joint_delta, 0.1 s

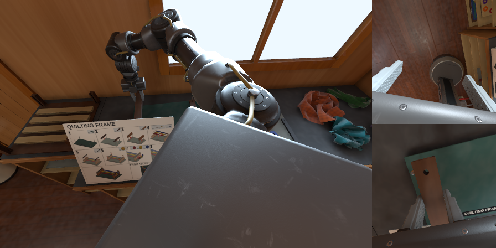R joints 95 46 -117 66 -70 12 -12, 577 -491 149, -1 0 -100, -82 -57 1, 33. L joints 135 33 -131 94 -75 36 142, 538 332 417, 0 0 -100, 0 -100 0, 110. Torso joints 863. Base. Head -64 53. Camera 83 -67 701, 26 -55 -80, -90 -44 0

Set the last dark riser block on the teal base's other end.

R492467500466501507502467 B500500500
